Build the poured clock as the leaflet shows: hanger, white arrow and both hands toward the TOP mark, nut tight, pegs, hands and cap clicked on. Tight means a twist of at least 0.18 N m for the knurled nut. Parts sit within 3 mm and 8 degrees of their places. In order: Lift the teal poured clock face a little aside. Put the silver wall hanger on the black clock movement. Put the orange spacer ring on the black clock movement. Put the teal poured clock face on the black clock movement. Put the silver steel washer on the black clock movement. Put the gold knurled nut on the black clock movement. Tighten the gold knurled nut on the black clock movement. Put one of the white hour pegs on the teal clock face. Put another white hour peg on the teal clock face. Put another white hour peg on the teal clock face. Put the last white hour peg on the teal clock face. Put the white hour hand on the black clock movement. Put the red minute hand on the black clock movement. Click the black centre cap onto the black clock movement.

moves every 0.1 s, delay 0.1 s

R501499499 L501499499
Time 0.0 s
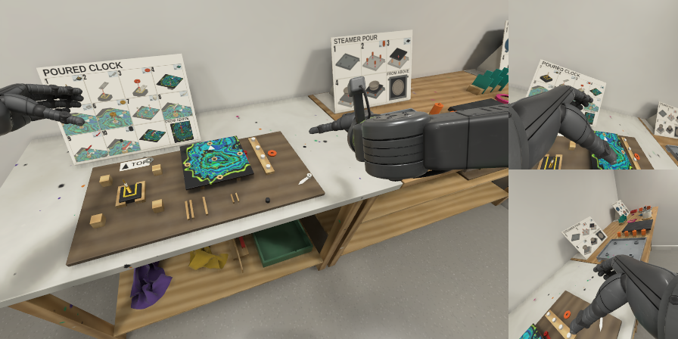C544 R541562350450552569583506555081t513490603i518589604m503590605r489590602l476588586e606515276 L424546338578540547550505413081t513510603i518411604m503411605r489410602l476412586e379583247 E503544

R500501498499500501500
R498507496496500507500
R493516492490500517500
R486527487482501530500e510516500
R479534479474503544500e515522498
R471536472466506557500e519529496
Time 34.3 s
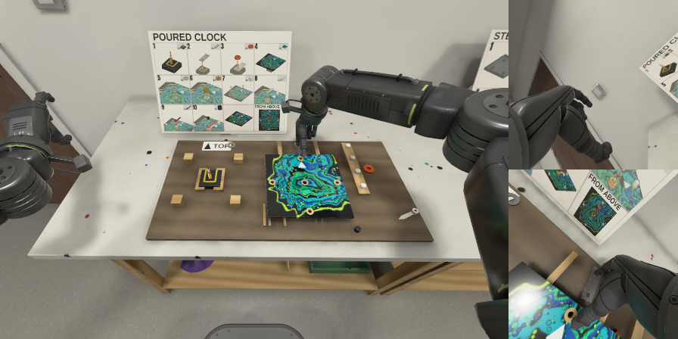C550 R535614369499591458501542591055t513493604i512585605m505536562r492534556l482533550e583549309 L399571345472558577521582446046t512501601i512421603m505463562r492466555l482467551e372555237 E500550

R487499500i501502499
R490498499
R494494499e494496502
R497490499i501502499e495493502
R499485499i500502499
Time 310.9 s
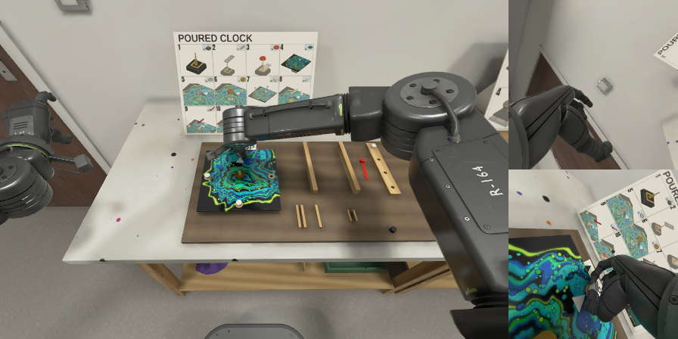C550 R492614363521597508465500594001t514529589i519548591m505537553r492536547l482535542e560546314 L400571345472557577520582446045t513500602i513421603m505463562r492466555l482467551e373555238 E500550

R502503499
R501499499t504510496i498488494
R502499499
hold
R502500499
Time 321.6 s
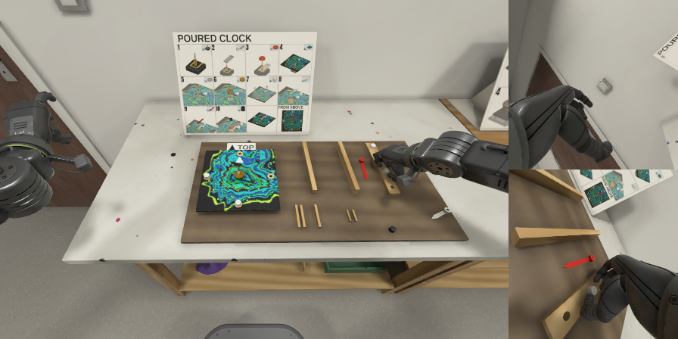C550 R593619350521597508465500594014t514521590i514558592m505537562r491534553l481534548e626550263 L399571345472557577520582446045t513500602i513421603m505463562r492466555l482467551e372555238 E500550

R502484498495500514500
R503480498494500517500l500500501
R502481499495500515500r500499501
R502488499497500510500
R500494499
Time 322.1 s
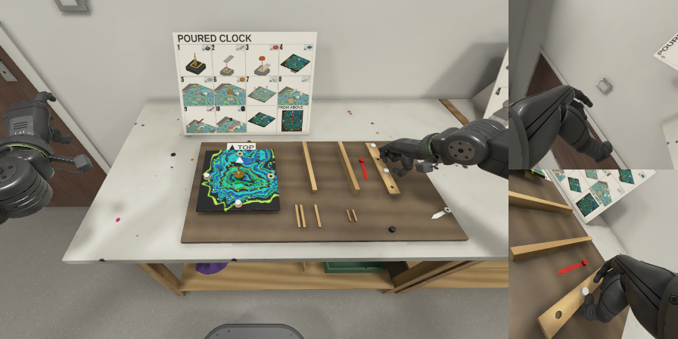C550 R593613349503600501465500594013t514521590i514558592m505537562r491534555l482533550e627549261 L399571346472557577520582446045t513500602i513421603m505463562r492466555l482467551e372555238 E500550

hold
hold
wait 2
R500502499
R500504499
R500506499
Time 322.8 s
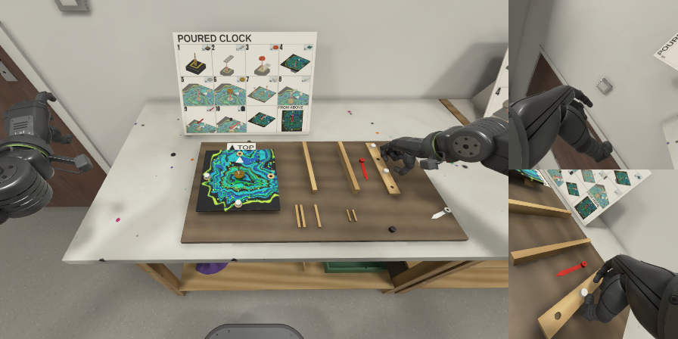C550 R593612349500600500465500594013t514521590i514558592m505537562r491533555l482533550e627549260 L399571346472557577520582446045t513500602i513421603m505463562r492466555l482467551e372555238 E500550

R500507499
R500507499
R500507499
R500507499
R500507499
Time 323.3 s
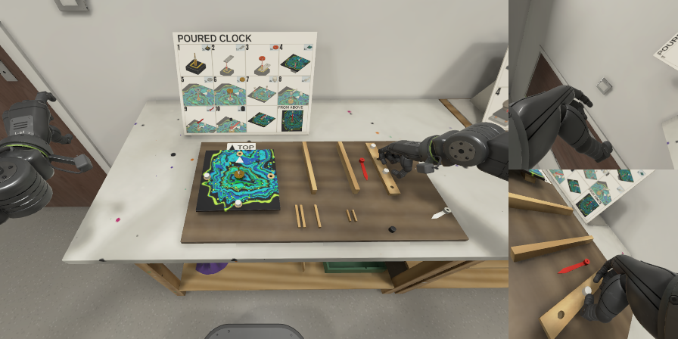C550 R593615349500600500465500594013t514521590i514558592m505537562r491533555l482533550e627549261 L399571346472557577520582446045t513500602i513421603m505463562r492466555l482467551e372555238 E500550

R500507499
R500506499
R500506499
hold
hold
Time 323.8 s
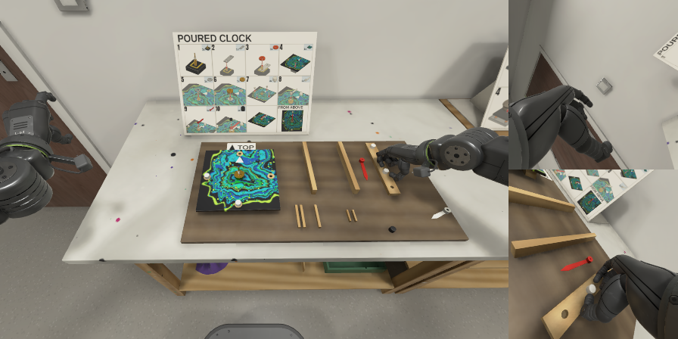C550 R593618349500600500465500594013t514521590i514558592m505537562r491533555l482533550e627550262 L399571345472557577520582446045t513500602i513421603m505463562r492466555l482467551e372555238 E500550

hold
R500500499
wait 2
Rt500503500i500496500
Rt500505500i500495500
hold
Ri500495500
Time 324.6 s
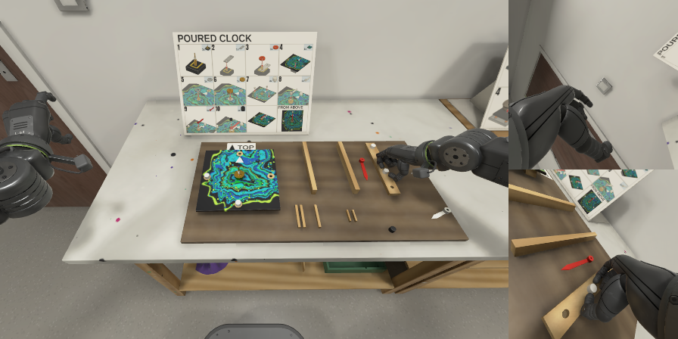C550 R593619349500600500465500594010t514523590i514555592m505537562r491533555l482533550e627550262 L399571345472557577520582446045t513500602i513421603m505463562r492466555l482467551e372555238 E500550

Ri500495500
Rt500501500i501495500
Rt500502500i501495500
Rt500500499i500498499
Rt501503498i501495497m500500498r500501498l501500499
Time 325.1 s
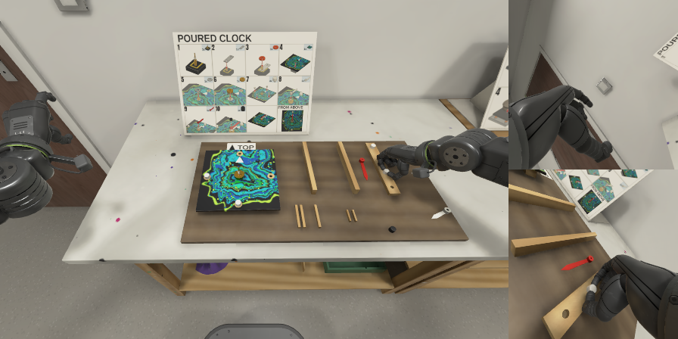C550 R593619349500600500465500594004t514526590i515550592m505537562r491533555l482533550e627550262 L399571345472557577520582446045t513500602i513421603m505463562r492466555l482467551e372555238 E500550

Rt501506497i501493495m500500497r500500497l501500498
Rt501507497
Rt501508497i502491496m500500497r500500498l500500498
Rr500500498l500500498
Rm500500497r500500498
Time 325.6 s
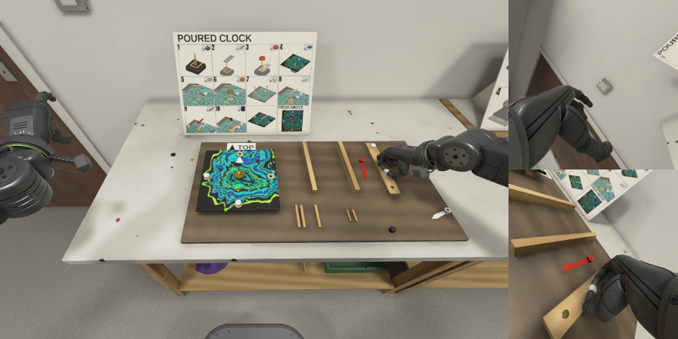C550 R593619349500600500465500594003t515527589i515549592m505537559r492534553l482533548e627550262 L399571345472557577520582446045t513500602i513421603m505463562r492466555l482467551e372555238 E500550

Ri501491495r500500498l500500498
Rm500500497r500500498
hold
R500495499m500500498r500501498l500501498
R500490499
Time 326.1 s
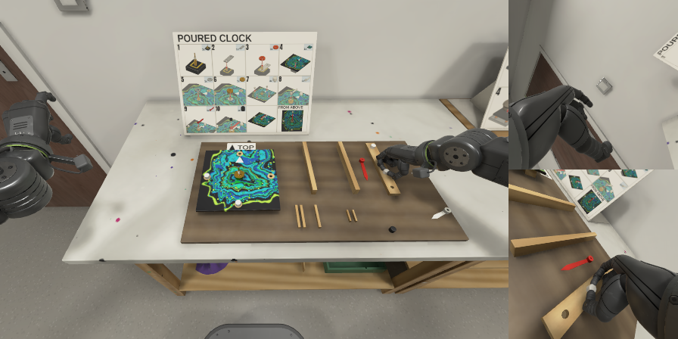C550 R593619349500600500465500594003t515528590i516549592m505537555r492533550l482533545e627550262 L399571345472557577520582446045t513500602i513421603m505463562r492466555l482467551e372555238 E500550

R499480499m500501498r500501498
R496472499
R480473502
R459480505e492488520
R441488508
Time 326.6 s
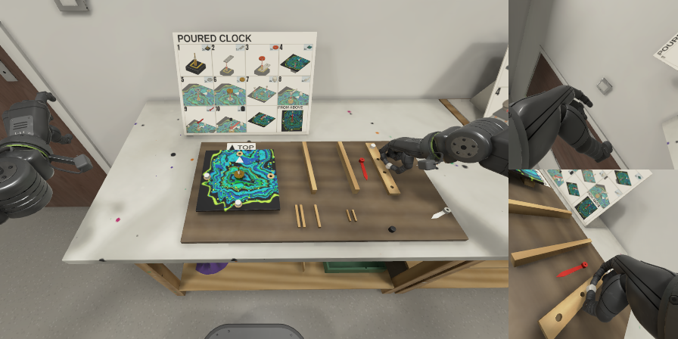C550 R591611349500600500465500594003t515528590i516549592m505538553r492534548l482534543e627549261 L399570346472557577520582446045t513500602i513421603m505463562r492466555l482467551e372555238 E500550

R431494509
R427497509
R426497509500500501500
R426497508e468490548
R426497508
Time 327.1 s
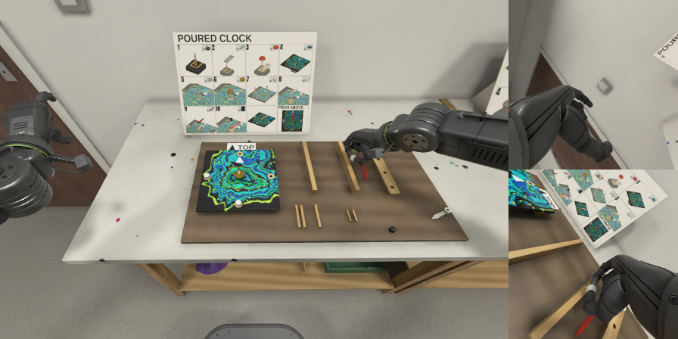C550 R565608353501600500465500594003t515528590i516549592m505538553r492534548l482534543e620544276 L399571345472557577520582446045t513500602i513421603m505463562r492466555l482467551e372555238 E500550

R426498509
R426498509
R427498509e451497544
R427497509e447496541
R427497509
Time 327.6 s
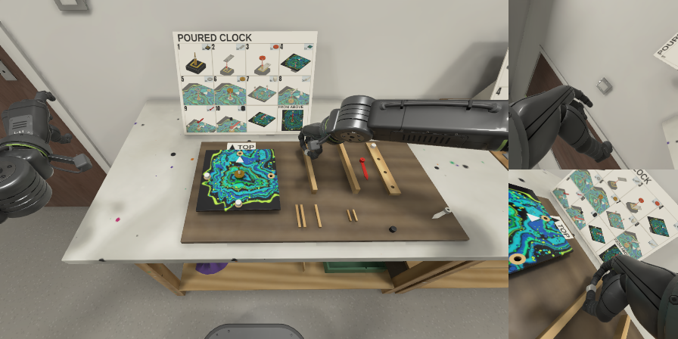C550 R535607357500600500465501594003t515528590i516549592m505538553r492534548l482534543e604542295 L399570345472557577520582446045t513500602i513421603m505463562r492466555l482467551e372555238 E500550

R427497509
R427498508
R427498508e435504526
R438502507e444506519
R452507505e455509513
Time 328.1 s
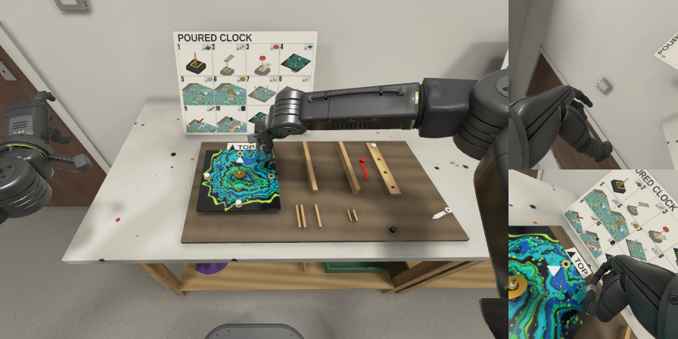C550 R505607361500600499465501594003t515528590i516549592m505538553r492534548l482534543e579542309 L399570345472557577520582446045t513500602i513421603m505463562r492466555l482467551e372555238 E500550

R471509503t502507497r500501499l500501499e472509507
Re483504504
hold
hold
hold
